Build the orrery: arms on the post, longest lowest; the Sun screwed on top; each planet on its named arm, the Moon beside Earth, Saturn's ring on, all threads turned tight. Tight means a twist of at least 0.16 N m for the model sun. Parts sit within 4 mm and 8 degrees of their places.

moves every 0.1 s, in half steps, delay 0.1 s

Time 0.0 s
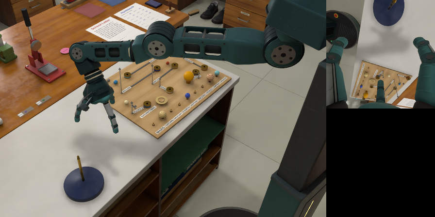C543 R446726478500600500436500577148t500416653i573542653m427542653e496648478

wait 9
R498500501
R493502511499496506500t500506500i495497500m505497500
R486508521500492513500t500512500i490494500m510494500
R477508536499486521500t500511500i490494500m510494500
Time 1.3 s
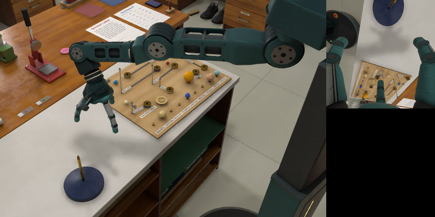C543 R446727479499600500435499576148t500417653i571541653m429541653e497649479

R472512545497482525500t500509500i491495500m509495500
R474508544499484524500t500506500i491495500m509495500
R487506526500490513500t500505500i491495500m509495500
Rt500505500i491495500m509495500
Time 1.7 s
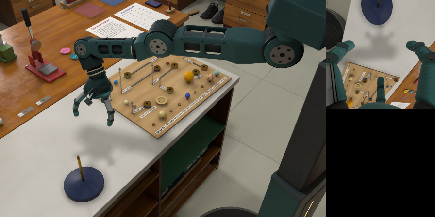C543 R440729487482598498428489569120t500431653i559534653m441534653e498650483

Rt500507500i491495500m509495500
Rt500508500i490494500m509495500
Rt500508500i490494500m510494500
Rt500508500i490494500m510494500
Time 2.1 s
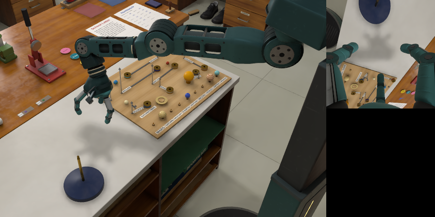C543 R439729488481598497427488568097t500439653i547527653m452528653e498650484

Rt500508500i490494500m510494500
R498500501501500502500t500508500i489494500m511494500
R495500507501496504500t500509500i490494500m510494500
R491502515501492507500t500512500i495497500m505497500
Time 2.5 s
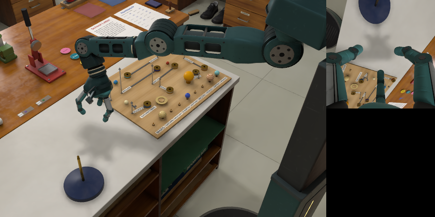C543 R439729488480598498428487568072t500449653i535520653m464521653e498649484

R487506526500490513500t500512500i496498500m504498500
R482506535501486517500i498499499m502499499
R481506543503480520500t500507498i488493496m512493496
R480506549505476522500t500503500i499500500m501499500
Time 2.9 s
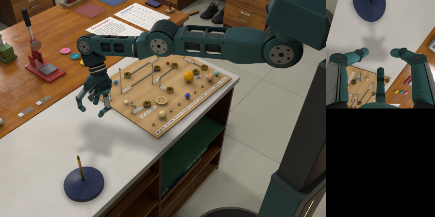C543 R436729493472596496424480562053t500463653i529517653m471517653e499653486

R480504555506474526500t500506499i495497499m505497499
R483504562508470527500t500502501i505503502m495503502
R488504568510466528500i504502501e522530528
R493502572512462528500t500499500m496502501e528540529
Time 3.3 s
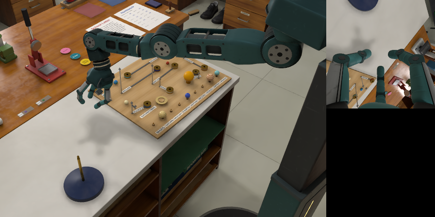C543 R432730505456589493418463545042t500468652i524514652m476514652e503658492

R503502574517458528500
R511500575520454525500
R524502578523452523500
R535502577525452521500
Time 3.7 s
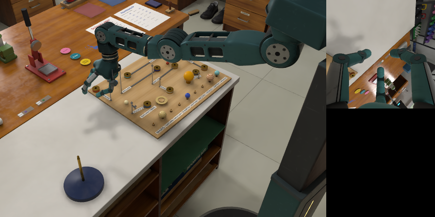C543 R432730520442580486419443513049t500467652i528516653m472516653e509667499

R548506577527450517500
R561508577530448512500
R573510575533448507500
R582512570534450501500
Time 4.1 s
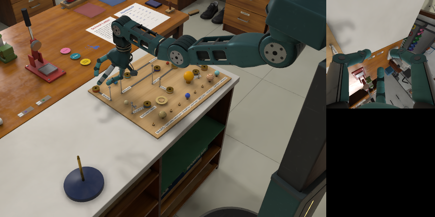C543 R442731537438576479430435472049t500467652i528516653m472516653e518678505

R590512569533452497500
R599512567532452492500
R605512565533454487500
R610512561532458482500
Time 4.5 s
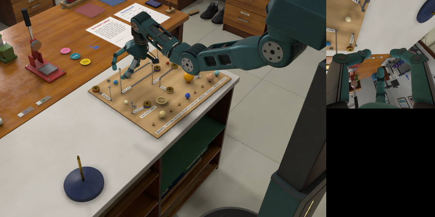C543 R461734552448582477446448434049t500467652i528516653m472516653e529688509

R612510554529462479500
R611508550527466476500
R607504545524468476500
R602502539521472475500
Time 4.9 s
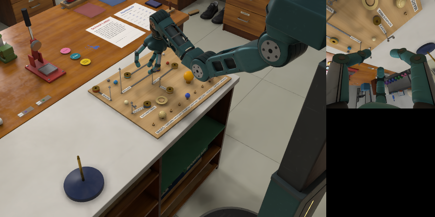C543 R486736565467593484463472411049t500467652i528516653m472516653e539696509

R597500532518476475500
R586498528516480475500
R577496523513482477500
R565496517511486481500
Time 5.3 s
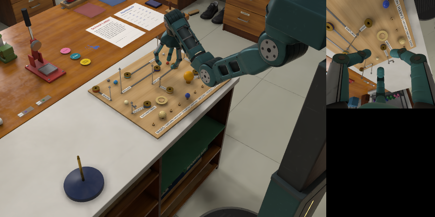C543 R508736573487599493477490403049t500467652i528516653m472516653e546701509

R550494511509490485500
R537496509506494488500
R522498505504496492500
R510498503
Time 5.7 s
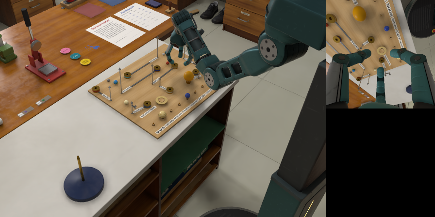C543 R520735576498600499485499401049t500467652i528516653m472516653e550704508

R503500500
R500500500
hold
hold
B505500498
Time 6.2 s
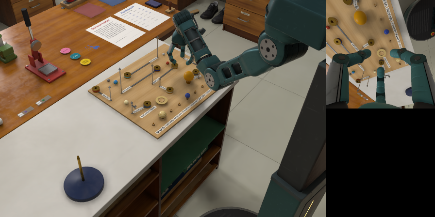C543 R521735576500600500485500401049t500467652i528516653m472516653e550704507

B516500495
B531500489
B545499485
B553499481
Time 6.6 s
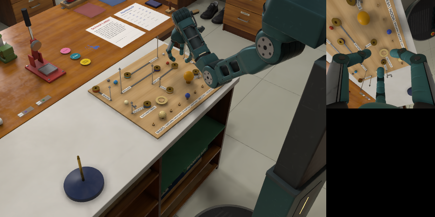C543 R520734581500600501484501401049t500467652i528516653m472516653e547704513

B556499482
B553499483
B545499485
B532500489
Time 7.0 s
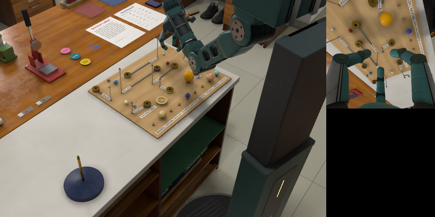C543 R511736605500600500479500402049t500467652i528516653m472516653e537704534

B517500495
hold
hold
hold
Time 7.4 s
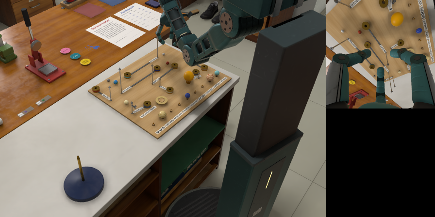C543 R509736614500600500477500403049t500467652i528516653m472516653e533704542

hold
hold
hold
hold
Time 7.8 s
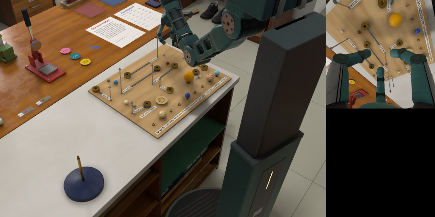C543 R510735613500600500476500403049t500467652i528516653m472516653e533704542

hold
R501496499
R497484503500504500500
R493472507500510500500
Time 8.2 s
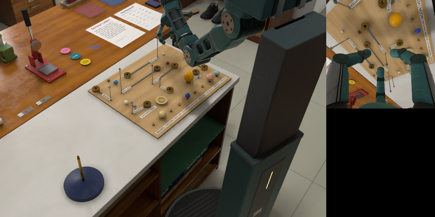C543 R510735613500600500477500403049t500467652i528516653m472516653e533704542

R486468514501520501500
R483472519501528501500
R480478522500532503500
R478484521501534504500
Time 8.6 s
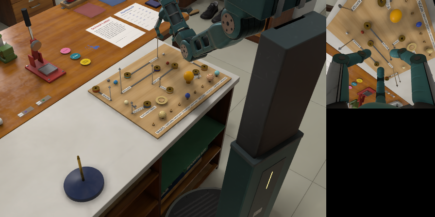C543 R507729616499600501463500407049t500467652i528516653m472516653e529699546

R477490522503534503500
R475494524501534501500
R475496524501536501500
R478496524504536502500
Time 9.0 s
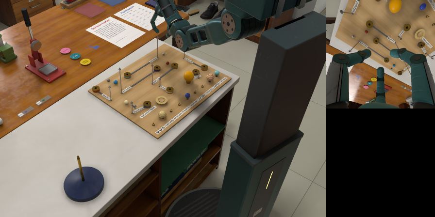C543 R502727621497600502441500419049t500467652i528516653m472516653e524691551

R478498521504532502500
R478500518503528503500
R483500517501526501500
R484500515501522501500
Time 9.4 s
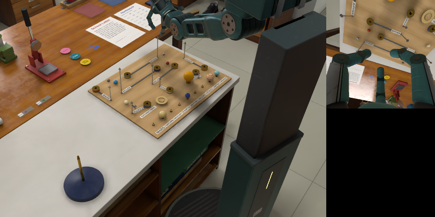C543 R497726625497600505423501436049t500467652i528516653m472516653e519681556

R487500512501518501500
R491502508503514500500
R496500504
R499500501500502500500
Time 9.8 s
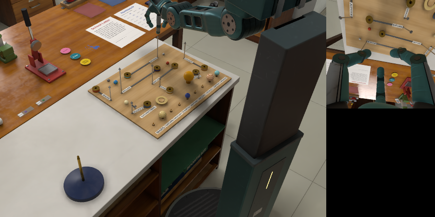C543 R495727628497600506415501448049t500467652i528516653m472516653e516673559

hold
R500500500
hold
R500504500
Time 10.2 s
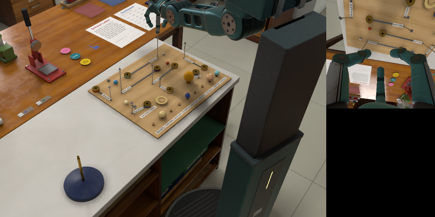C543 R495727628497600506414501449049t500467652i528516653m472516653e516671559

R500514500e500516500
R500526500e500530500
R500536500e500540500
R499544501e500542500
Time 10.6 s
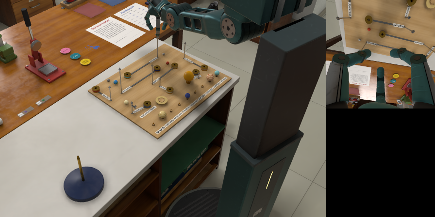C543 R495731628497600506414501449049t500467652i528516653m472516653e516675559

R500554500e500546500
R500554500e500546500
R500550500e500546500
R500546500e500546500
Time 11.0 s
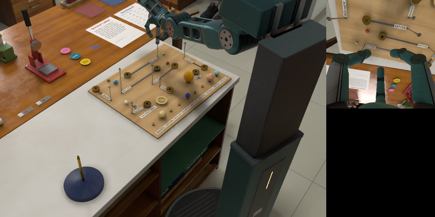C543 R495742628497600506414501449049t500467652i528516653m472516653e516684560

R500544500e500546500
R500544500e500546500
R500542500e500546500
R500542500e500546500
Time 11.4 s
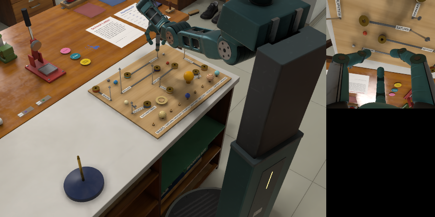C543 R495752628497600506414501449049t500467652i528516653m472516653e516694559

R500546500e500546500
R500546500e500544500
R500546500e500544500
R500544500e500544500
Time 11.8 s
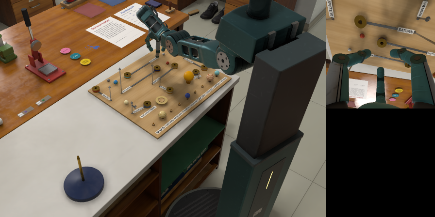C543 R495762628497600506414501449049t500467652i528516653m472516653e516704559

R500544500e500544500
R500542500e500544500
R500542500e500544500
R500540500e500544500
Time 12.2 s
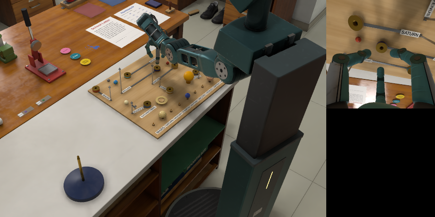C543 R495772628497600506414501449049t500467652i528516653m472516653e516714560

R500534500e500544500
R500526500e500536500
R500514500e500520500
Re500504500
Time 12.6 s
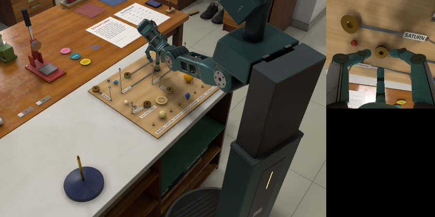C543 R494778628497600506414501449049t500467652i528516653m472516653e516723560

hold
hold
hold
R500514497
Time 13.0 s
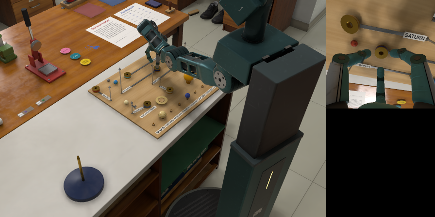C543 R495778628497600506414501449049t500467652i528516653m472516653e516723560

R500526497
R500530497
R500528500
R500524500
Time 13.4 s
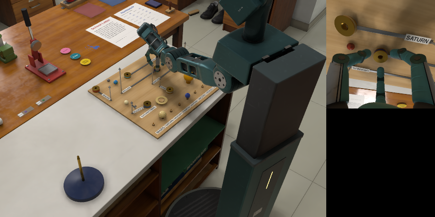C543 R495783628497600506414501449049t500467652i528516653m472516653e516724559

R500516500
hold
hold
hold
Rt500502500i497499500m503498500
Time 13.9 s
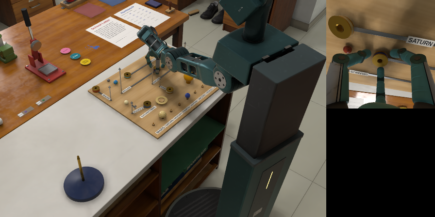C543 R495786628497600506414501449049t500467652i528516653m472516653e516724559

Rt500508500i493496500m508496500
Rt500504500i498499499m502499499
Rt500505499i493496498m507496498
Rt500510496i486492494m514492494
Rt500504501i497498501m503498501
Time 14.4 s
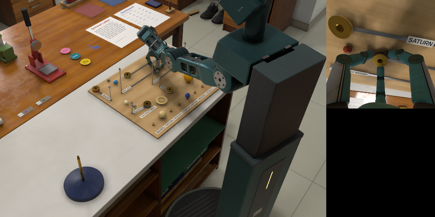C543 R495786628497600506414501449038t500473652i524514652m477513652e516724559

Rt500500501i501500500m501500500
Rt500506498i493496497m508495496
Rt500513494i484491492m517490491
Rt500515493i482490491m519489490
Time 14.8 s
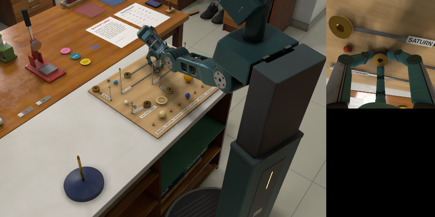C543 R495786628497600506414501449032t500475652i521512651m479512652e516724559

hold
Rt500511495i486492493m515491492
Rt500508496i489494495m512493494
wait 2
R497480500500498500500
R493458496
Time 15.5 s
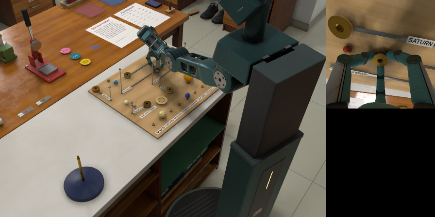C543 R495786628497600506414501449031t500476651i520511651m480512651e516724559

R476434487500492500500
R461422477500486500500
R444420465500480500500t500510496i487493494m514492493
R432430455500478500500t500512495i485491492m516491492
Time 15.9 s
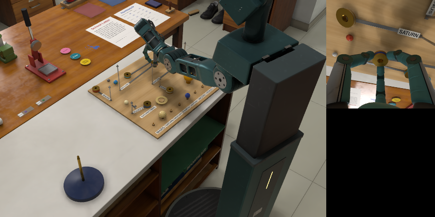C543 R490774625497600506417501444031t500476651i520512651m480512651e514725557

R425442447500474500500t500514494i483490491m517490491
R423450443500472500500
R422458439499472501500
R422462433499470501500t500513495
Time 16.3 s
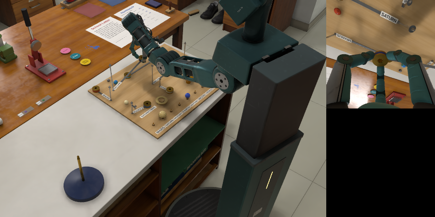C543 R474760614496600506429501429030t500476651i520511651m480512651e506724551

R424466429500470500500
R427470426500470500500
R428474422500470500500
R431476419497468500500
